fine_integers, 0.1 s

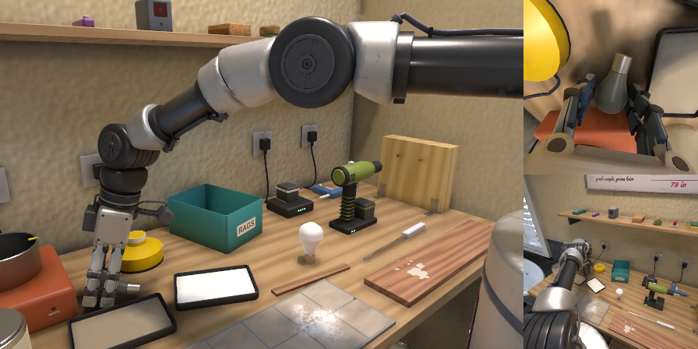R 624 402 28, 12 24 -96, -93 37 -2, 58. Camera 2 511 404, 77 -57 -29, -59 -81 0
62392,40190,2777,-16266,23964,1979,5784

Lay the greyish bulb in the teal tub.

62391,40189,2677,-16242,23980,1966,5784
